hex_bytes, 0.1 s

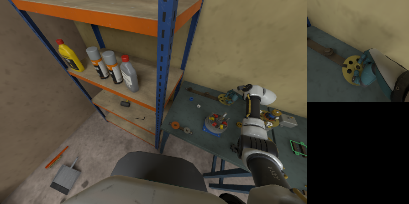R 517 580 466, -33 94 11, 35 1 94, 13, tips 18 27 106, 18 65 108, 6 44 66, -9 41 59, -21 40 53. Base. Head 9 51. Camera 604, -1 79 61, 100 1 0

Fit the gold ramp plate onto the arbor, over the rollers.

8098007E6800800800E9A800800800800800800800800800800800800800800800800800800800800
